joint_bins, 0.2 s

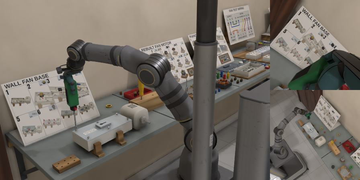R joints -41 27 -30 65 -5 57 31, 591 157 270, 2 1 -100, 98 -21 2, 36, tips 12 14 104, 16 63 105, 2 63 105. Torso joints 459. Base. Camera -447 729 703, 69 -62 -36, -68 -73 -5

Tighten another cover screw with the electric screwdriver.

128 128 128 128 128 128 128 67 128 128 128 128 128 128 128 128 128 128 128 128 128
